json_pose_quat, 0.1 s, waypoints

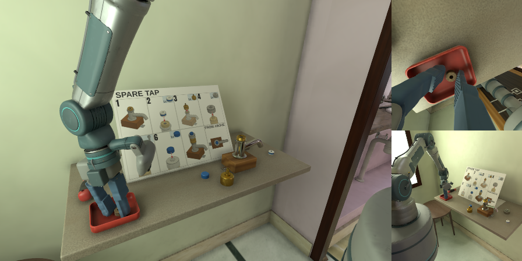R 524 287 18, -14 -16 -98, -62 -76 21, 26. Base. Camera 98 324 381, 82 -46 -36, -48 -88 2
{"arm": {"position": [0.524, 0.287, 0.018], "rotation": [0.098, 0.936, -0.334, -0.040], "gripper": 0.026}, "base": [0.000, 0.000, 0.000]}

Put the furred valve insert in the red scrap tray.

{"arm": {"position": [0.524, 0.286, 0.023], "rotation": [0.100, 0.935, -0.338, -0.042], "gripper": 0.027}, "base": [0.000, 0.001, 0.000]}
